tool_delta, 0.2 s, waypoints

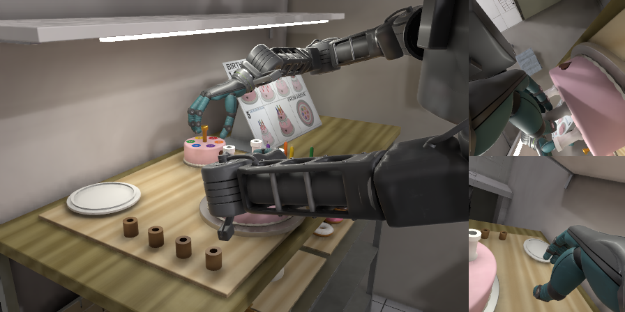R -56 282 950, -22 93 -30, -89 -31 -32, 50, tips 15 15 125, 21 79 126, 4 80 125, -12 80 122. L 35 297 751, -30 19 94, -95 -2 -30, 20, tips 14 -30 125, 20 -63 126, 4 -66 125, -13 -58 122. Base. Camera 1288, 0 34 94, 100 0 0

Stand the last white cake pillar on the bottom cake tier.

R497512512499508528500t500500500i500500500m500499500 L492502488500500499522t500512500i500488500m500490500r500488500
